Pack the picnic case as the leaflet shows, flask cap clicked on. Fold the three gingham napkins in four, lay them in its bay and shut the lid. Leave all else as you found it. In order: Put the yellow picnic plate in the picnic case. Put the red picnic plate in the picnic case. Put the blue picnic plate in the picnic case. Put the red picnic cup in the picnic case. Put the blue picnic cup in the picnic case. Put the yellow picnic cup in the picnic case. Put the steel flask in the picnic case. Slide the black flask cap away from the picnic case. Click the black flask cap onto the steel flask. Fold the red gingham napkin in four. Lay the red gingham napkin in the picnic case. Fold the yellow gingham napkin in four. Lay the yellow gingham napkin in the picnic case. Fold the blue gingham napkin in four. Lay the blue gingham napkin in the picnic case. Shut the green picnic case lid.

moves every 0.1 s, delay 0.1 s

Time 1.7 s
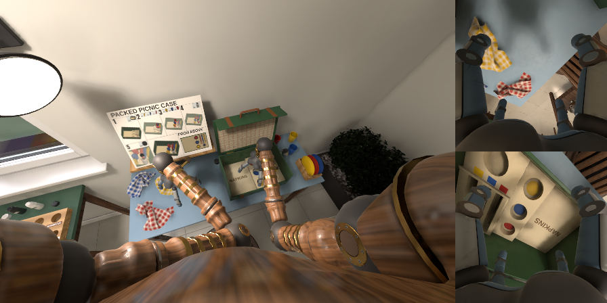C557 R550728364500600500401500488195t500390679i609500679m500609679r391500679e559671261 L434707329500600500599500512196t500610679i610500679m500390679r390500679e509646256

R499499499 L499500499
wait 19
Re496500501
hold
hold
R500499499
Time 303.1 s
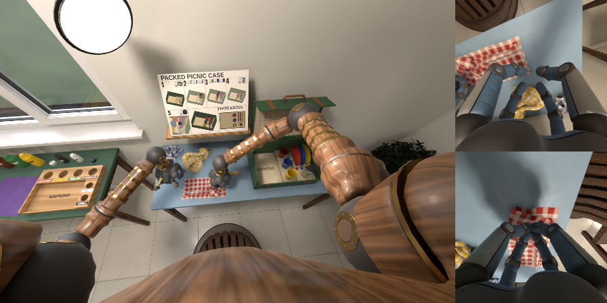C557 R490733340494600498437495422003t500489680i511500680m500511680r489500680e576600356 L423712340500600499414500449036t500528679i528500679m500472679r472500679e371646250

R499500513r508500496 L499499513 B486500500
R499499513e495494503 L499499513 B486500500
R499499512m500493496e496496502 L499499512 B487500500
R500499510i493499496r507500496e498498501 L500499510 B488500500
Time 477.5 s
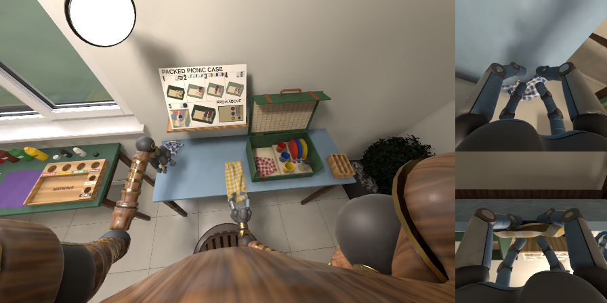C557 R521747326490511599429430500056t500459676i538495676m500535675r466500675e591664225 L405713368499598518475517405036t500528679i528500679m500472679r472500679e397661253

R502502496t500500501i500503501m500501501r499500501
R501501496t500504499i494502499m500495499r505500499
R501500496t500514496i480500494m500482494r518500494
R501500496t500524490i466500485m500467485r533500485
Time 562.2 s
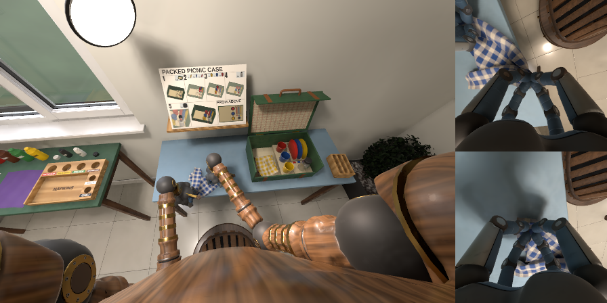C557 R485740348500600499414500449013t500481675i515500674m500514674r485500674e541669261 L446728316517598507548498412002t500511674i511499675m502489674r491501673e453667209

hold
Ri503500501
R501500499
hold
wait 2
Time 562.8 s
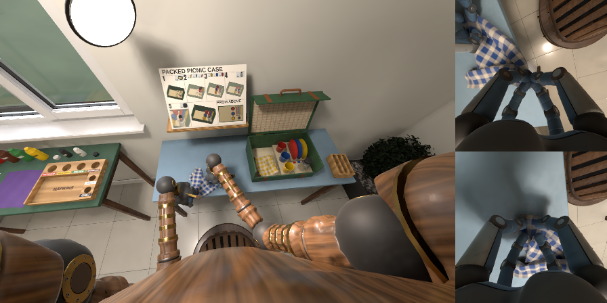C557 R485741348500600500414500449029t500476679i524500679m500524679r476500679e542669261 L446728316517598507548498412002t500511674i511499675m502489674r491501673e453667209

R501500499
R501501499
R500502499
R500503499
R501502499
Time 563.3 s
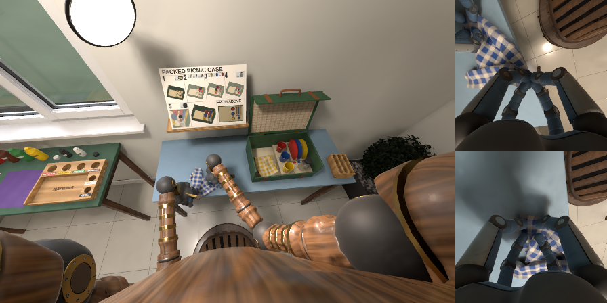C557 R485742348500600500414500449029t500476679i524500679m500524679r476500679e542669261 L446728316517598507548498412002t500511674i511499675m502489674r491501673e453667209

R501502499t500502500i498500500m500498500r502500500
R501502499t500504498i493500497m500493497r507500497
R501503499t500509495i486500493m500485493r514500493
Rt500512494i482500490m500482490r517500491
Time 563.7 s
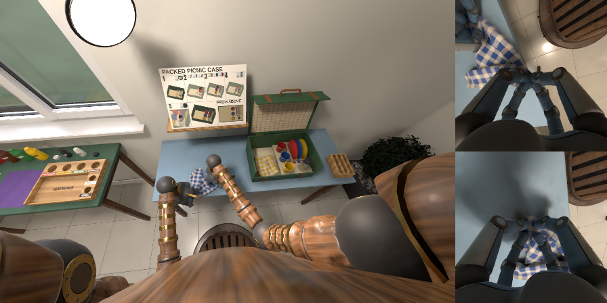C557 R485743348500600500414500449022t500479678i521500677m500520678r480500677e542669261 L446728316517598507548498412002t500511674i511499675m502489674r491501673e453667209

Rt500508496i488500493m500488493r512500494
Rt500503499i495500498m499493496r506501497
R500500500t500501500i498500500m498496498r503501499
R501502500t500500501i500500501m498498499r501501500
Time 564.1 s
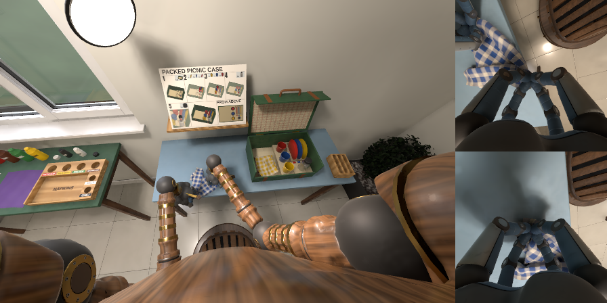C557 R485743348500600500414500449008t500485674i511500673m502513674r488498673e542669261 L446728316517598507548498412002t500511674i511499675m502489674r491501673e453667209

R501502499t500499501i501500501m498499500r499502501
R501503499t500497502i503499502m499501501r498502502
hold
R501502499t500501500i498500499m499495497r504501498
Rt500504498i493500496m499490494r509501495
Rt500511494i483500490m499481488r518501488
Rt500515490i477499484m499474482r525501482
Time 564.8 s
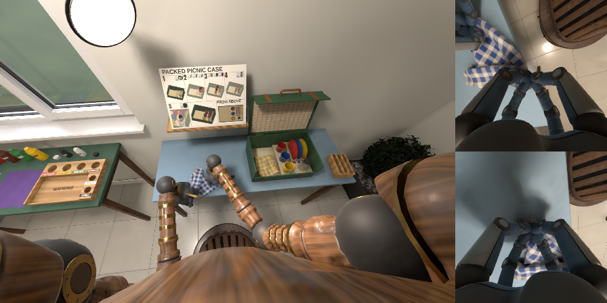C557 R485743348500600500414500449006t500487674i511501673m502512674r489498674e541669261 L446728316517598507548498412002t500511674i511499675m502489674r491501673e453667209

Rt500520486i471499478m498469476r530502476
Rt500520485i470499476m498469475r530502476
hold
Rt500519486r530502476
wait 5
R501500500
R501498500
R501495499
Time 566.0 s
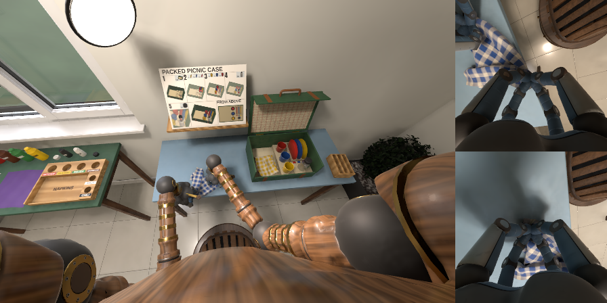C557 R485743348500600500414500449002t500489673i509500672m501511673r490498673e542669261 L446728316517598507548498412002t500511674i511499675m502489674r491501673e453667209

R501492499
R501490499i472501477
R501488499
R500487499
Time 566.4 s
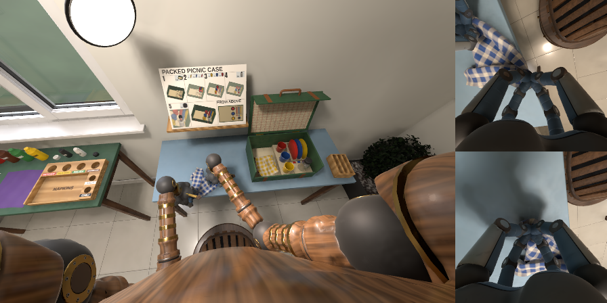C557 R485741348500600500414500449002t500489673i509499672m501511673r490498673e542669261 L446728316517598507548498412002t500511674i511499675m502489674r491501673e453667209

R500487499
R500487499
R501487499
R501489499
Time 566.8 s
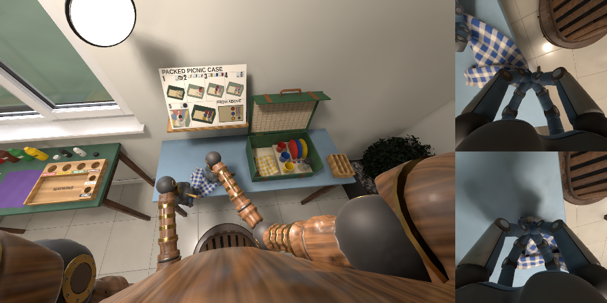C557 R485735348500600500414500449002t500489673i509499672m501511673r490498673e542669261 L446728316517598507548498412002t500511674i511499675m502489674r491501673e453667209

R501491500
R501493499
R501495499
hold
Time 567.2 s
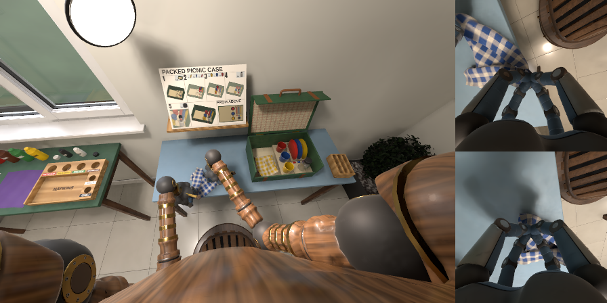C557 R485731348500600500414500449002t500489673i509499672m501511673r490498673e542669261 L446728316517598507548498412002t500511674i511499675m502489674r491501673e453667209

hold
Rt500494506i507501507m499510506r490502506
hold
Rt500497505i505500506
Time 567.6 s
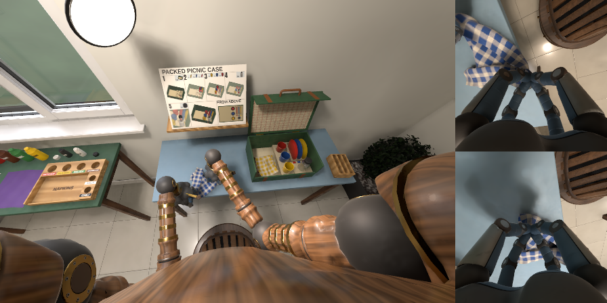C557 R485730348500600500414500449008t500486676i511500675m501514676r487498675e541669261 L446728316517598507548498412002t500511674i511499675m502489674r491501673e453667209

Rt500503501i499500502
Rt500505500i496500500
Rt500506499i494500499
Rt500505500i494500500
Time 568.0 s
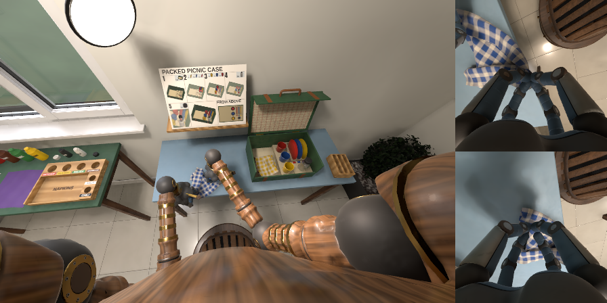C557 R485730348500600500414500449013t500487679i512500679m500520679r480500679e541669261 L446728316517598507548498412002t500511674i511499675m502489674r491501673e453667209

Rt500505500i494500500
Rt500506497i491499495m500492496r507500497
Rt500505497i493498496m500493498r506500498
R498499501t500504499i496498498m500497500r503500500
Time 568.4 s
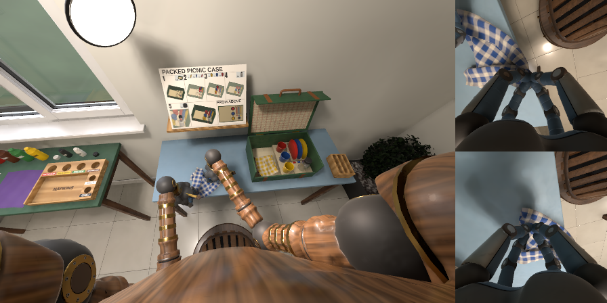C557 R485730348500600500414500449009t500491680i510502680m500519678r481500678e541669261 L446728316517598507548498412002t500511674i511499675m502489674r491501673e453667209

R495498502t500496500i504498499m500497502r502500502
R491497504500499500500t500495499i504498499 L500500500501501500500
R488496506500498500500t500497499i502498499r503500500 L500500501501501499500
R485495508t500495500i505499500m500502500r498500500 L501500501501501499500
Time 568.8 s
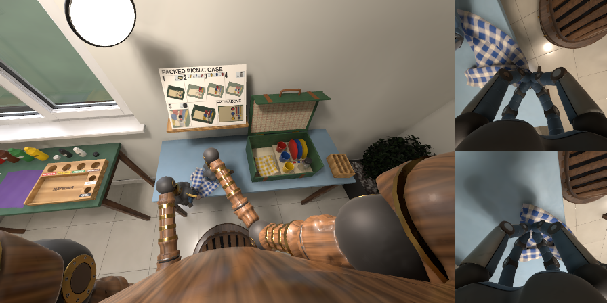C557 R482729350500600499415500448008t500487679i513501679m500515680r485500679e537668262 L446728316517598508547498412002t500511674i511499675m502489674r491501673e453667209

R482495510501498500500t500498500i502499500m500501499r499500500 L501499502501501499500
R478494512t500493500i507500500m500507500r493500500 L501500502501501499500
R476493513501498500500t500499500i502500500m500502500r498500500 L500500502501502499500
R475494514501497500500t500494500i506500500m500507500r494500500 L500500502501502499500
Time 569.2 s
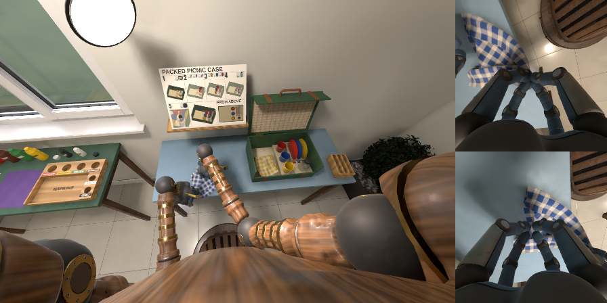C557 R474728354500600500416500446013t500483679i516500679m500516679r484500679e526665264 L446728317519598508546499411002t500511674i511499675m502489674r491501673e453667209

R475495514501497500500t500491500i510500500m500509500r491500500 L501499502502502499500
R475497515500498500500i509500500m500509500e470485512 L501499502502502499500
R476500515500498501500e472484513 L501500501501502499500
R479503513501498501500 L500500501501501499500
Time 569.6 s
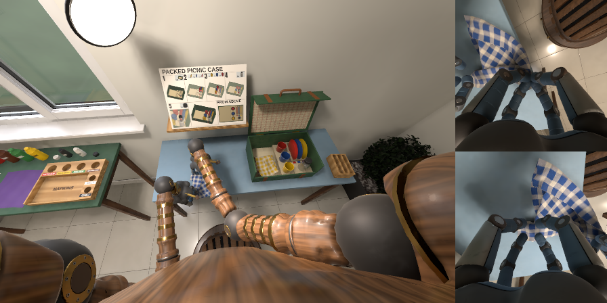C557 R461726362500600499418500442033t500473679i526500679m500526679r474500679e513659270 L446728319521597510543500410002t500511674i511499675m502489674r491501673e453667210

R482504511501498500500 L501500502501501499500
R487506508 L502500501501501499500
R492507506
R495507503 L501499500501501500500
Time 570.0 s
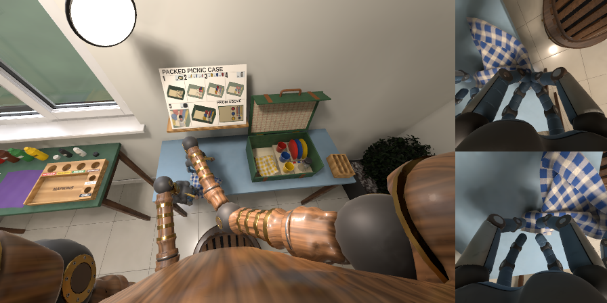C557 R454729367501600499420500440035t500473679i528500679m500528679r473500679e505654276 L447728319523597511541500409002t500511674i511499675m502489674r491501673e453667210

R497505501
R499503500
hold
hold
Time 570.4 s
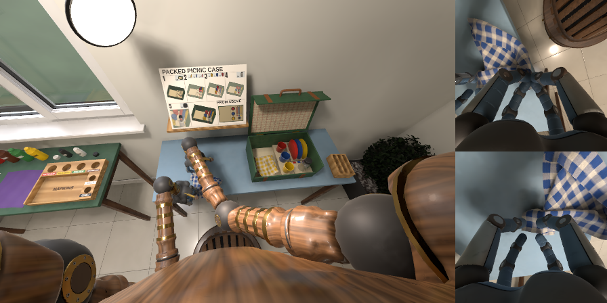C557 R453731368500600500420500441035t500473679i528500679m500528679r473500679e504652278 L447728320523597511541501409002t500511674i511499675m502489674r491501673e453667210

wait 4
L502500500
hold
hold
hold
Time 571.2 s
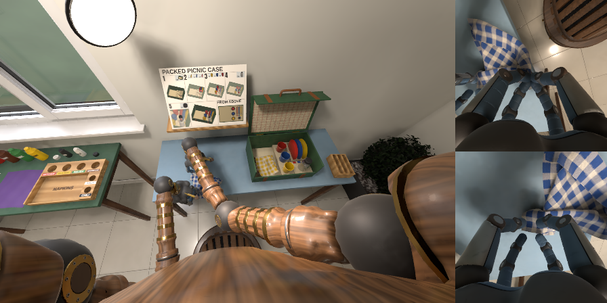C557 R453731368500600500420500441035t500473679i528500679m500528679r473500679e504653277 L447728320523597511541501409002t500511674i511499675m502489674r491501673e453667210

L501499499
hold
R501500499
R501502499
R501505499
R501507499
R502509500
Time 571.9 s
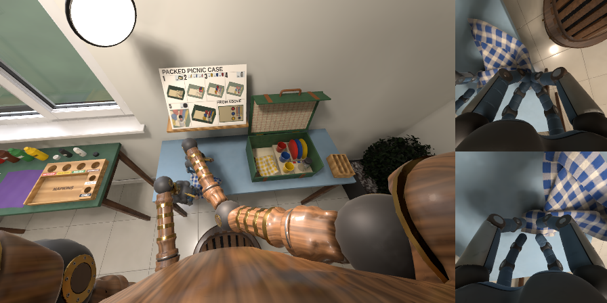C557 R453733368500600500420500441035t500473679i528500679m500528679r473500679e505653278 L447728320523597511541501409002t500511674i511499675m502489674r491501673e453667210

R502510499
R502509499
R502509499
R501508499
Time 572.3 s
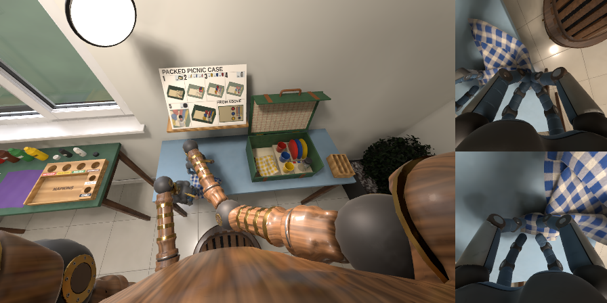C557 R453738368500600500420500440035t500473679i528500679m500528679r473500679e505653278 L447728320523597511541501409002t500511674i511499675m502489674r491501673e453667210

R501506500
R501504500
hold
hold
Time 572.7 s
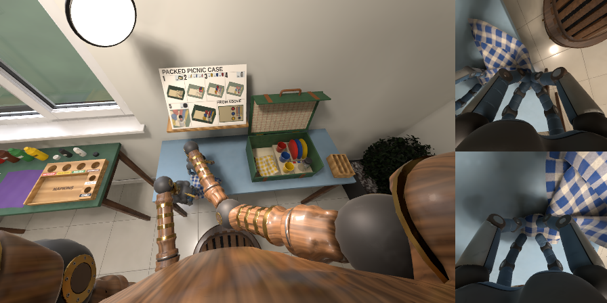C557 R453740368500600500420500441035t500473679i528500679m500528679r473500679e505653279 L447728320523597511541501409002t500511674i511499675m502489674r491501673e453667210

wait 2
R501500499
R501501499
R501501499
R501501499
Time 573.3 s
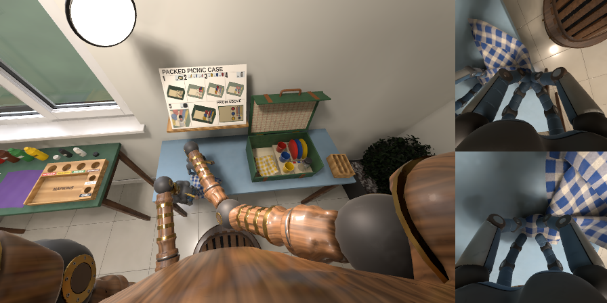C557 R453741368500600500420500441035t500473679i527500679m500527679r473500679e505653279 L447728320523597511541501409002t500511674i511499675m502489674r491501673e453667210

R501501499
hold
R501501499t500502499i497500499m500498499r503500499
Rt500506498i492500497m500492497r508500497
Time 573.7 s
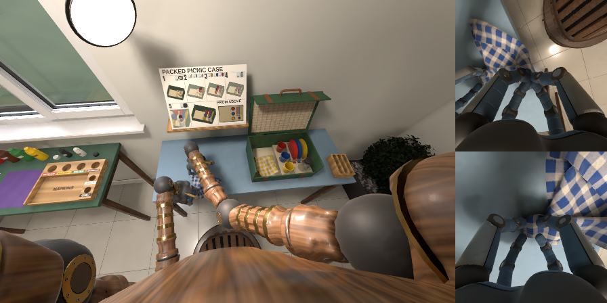C557 R453741368500600500420500441035t500473679i527500679m500527679r473500679e506653279 L447728320523597511541501409002t500511674i511499675m502489674r491501673e453667210

R501501499t500509496i487500494m500487494r513500494
Rt500509496i487500494m500487494r513500494
R501500499t500504498i493500497m500494497r506500497
R501501499t500499501i500500501m500501501r499500501
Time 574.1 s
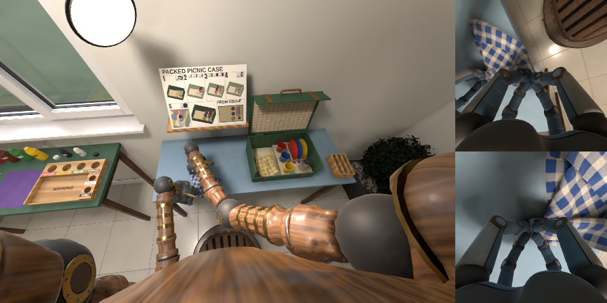C557 R453742368500600500420500441013t500482675i515500673m500515673r485499673e506653279 L447728320523597511541501409002t500511674i511499675m502489674r491501673e453667210

Rt500497502i504500503m500504503r496501503
R501500500t500497502i505500503m500505503r495501503
R501501500t500498502i505500503m500504503r496500503
R501502499t500498501m500504502r497500502
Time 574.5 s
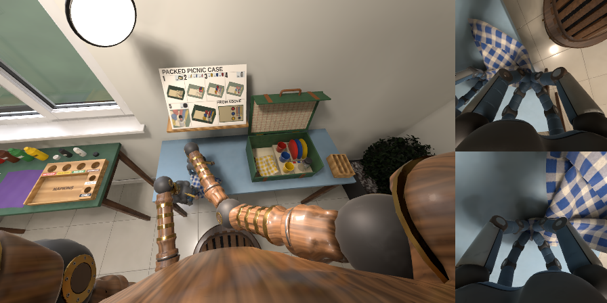C557 R453743368500600500420500441019t500479677i518500676m500518676r482500676e506653280 L447728320523597511541501409002t500511674i511499675m502489674r491501673e453667210

R501502499i503500502r497500501
Rt500499501r498500501
Ri504500502m500504502
Rt500499501
Rm500503502
Rt500498501i504500502m500504502r498500501
Rt500499501i503500502m500503502r499500501
R501501499t500504498i496500498m500496498r506500497
Rt500508496i490500495m500490495r513500493
Rt500510495i488500494m500488494r514500492
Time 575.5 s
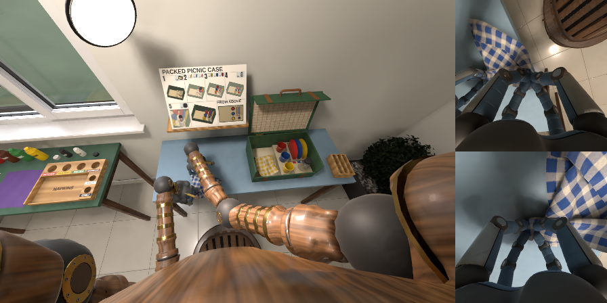C557 R453743368500600500420500441020t500479678i518500676m500519676r480500677e505653280 L447729320523597511541501409002t500511674i511499675m502489674r491501673e452667210

R502501499t500511494i484500491m500485491r516500490
Rt500513492i482500488m499482488r518501488
R501500499t500512493i483499489m498484489r516502490
R501501499t500511494i484499490m498485491r514502491
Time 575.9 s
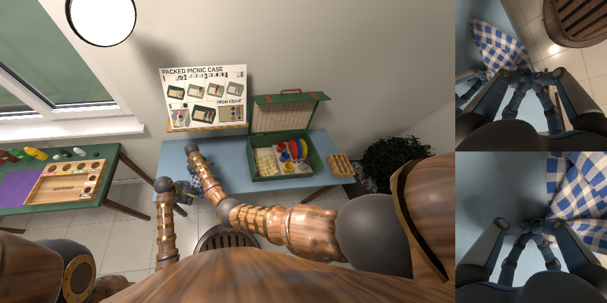C557 R453743368500600500420500441007t500486675i512501673m502512673r489498672e506653280 L447728320523597511541501409002t500511674i511499675m502489674r491501673e453667210

Rt500510494i485499491m498486492r513503492
R501501499i486499491m498487492r512503493
R501502499t500516490i477499484m498478485r520503486
Rt500517489i475499482m498476483r522503484
Rt500521485i471499477m498471478r527502479
Rt500521485i470499476m498470477r528502478
R501501499
hold
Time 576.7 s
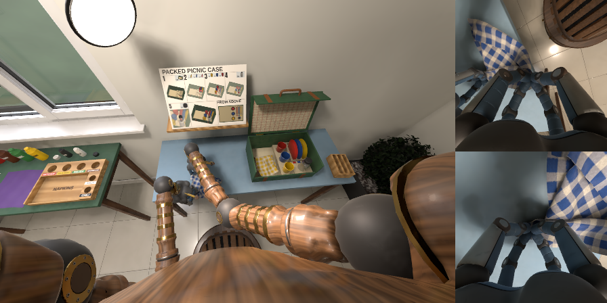C557 R453743368500600500420500441005t500487674i511501673m502511673r491497672e506653280 L447729320523597511541501409002t500511674i511499675m502489674r491501673e452667210

R501502499
hold
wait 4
R502499499
R502497499
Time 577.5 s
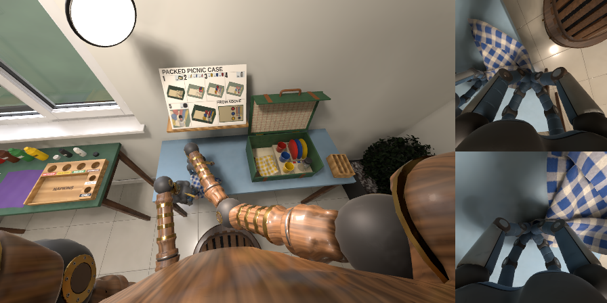C557 R453743368500600500420500441005t500487674i511501673m502511673r491497672e505653280 L447728320523597511541501409002t500511674i511499675m502489674r491501673e452667210

R501494499
R500491499
R501488498
R501486498
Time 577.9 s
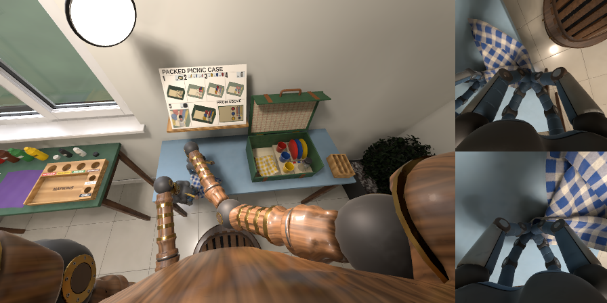C557 R453741368500600500420500441005t500487674i511501673m502511673r492497672e506653279 L447728320523597511541501409002t500511674i511499675m502489674r491501673e453667210

R501486499
R501486499
R501486499
R501486500
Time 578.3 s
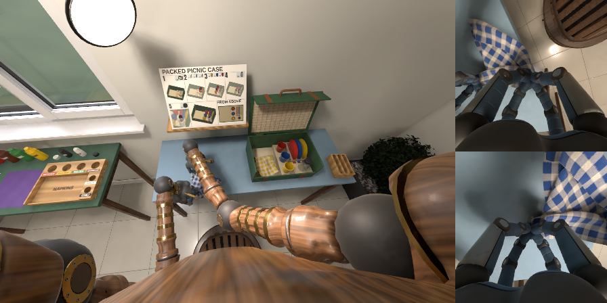C557 R453735367500600500420500441005t500487674i511501673m502511673r492497672e506653278 L447728320523597511541501409002t500511674i511499675m502489674r491501673e453667210

R502486499
R502486499
R501488499
R501490500
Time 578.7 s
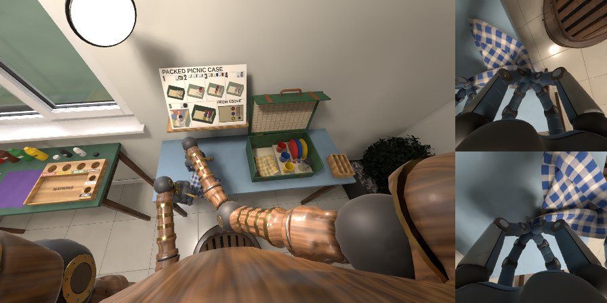C557 R453729367500600500420500441005t500487674i511501673m502511673r492497672e506654277 L447728320523597511541501409002t500511674i511499675m502489674r491501673e453667210

R501493499500499500500
R501495499
hold
R501498499
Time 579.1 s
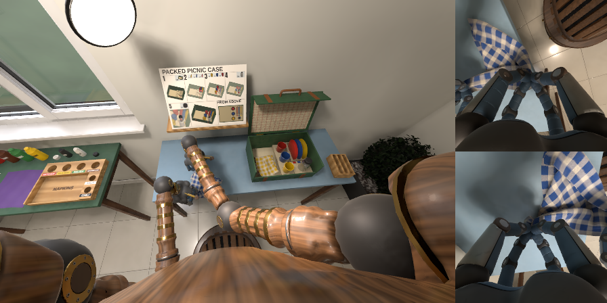C557 R453726367500600500420500440005t500487674i511501673m502511673r492497672e506654277 L447728320523597511541501409002t500511674i511499675m502489674r491501673e453667210

hold
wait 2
R501497500500500501500 L502497499500501499500
R501495500e498499498 L502494499500502499500
R502492499501499502500e499501496 L502491500501503499500
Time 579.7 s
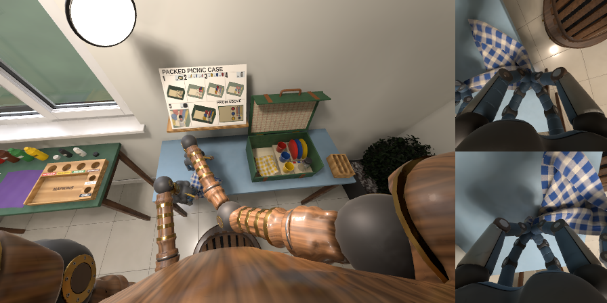C557 R453725367500600500420500440005t500487674i511501673m502511673r492497672e506654277 L447728320524596511540501408002t500511674i511499675m502489674r491501673e452667210

R502489499502498503500 L504489500501504499500
R503487500502498504500 L505486499501504499500
R503485501501498504500 L505483499501505498500
R503482501502498505500 L505480500502507497500
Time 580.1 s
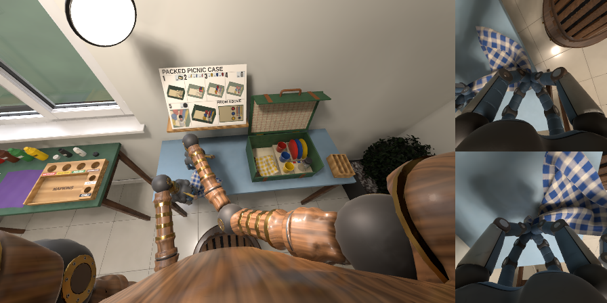C557 R454722368496600502421498438005t500487674i511501673m502511673r492497672e507655275 L448724320526596511536501407002t500511674i511499675m502489674r491501673e452667211

R503480501502498506500 L505478500502508497500
R504480500502497506500 L506478500501508497500
R504480501502497506500 L507477500501508497500
R505480501502497506500 L507477500502508498500
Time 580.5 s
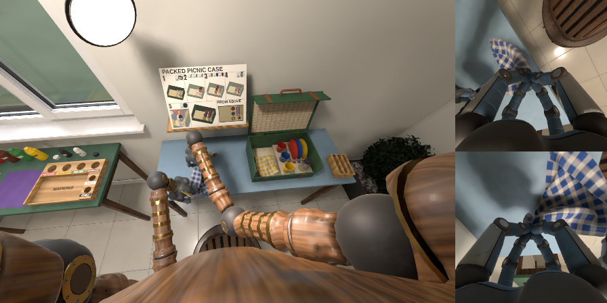C557 R454713368487599505424493435005t500487674i511501673m502511673r492497672e511657273 L450714320531594510524503403002t500511674i511499675m502489674r491501673e451668213

R505479501502497506500e504502497 L507478500502508497500
R505480501502497506500e503501497 L508479500502507497500
R506480501502498505500i469499476e503502498 L509479500502507498500
R507480501502498503500 L511479500502507499500
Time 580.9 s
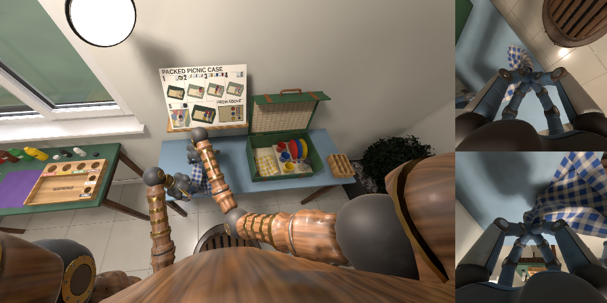C557 R455704369478597508428489431005t500487674i511501673m502511673r492497672e513659271 L453704320536593510513505401002t500511674i511499675m502489674r491501673e449669216

R508481501502498502500 L511480500501507499500
R507485501502498502500t500522485r527503478 L509484500501506499500
R505489500502499502500 L507489500501504500500
R504490500 L507491499501503500500e490501504
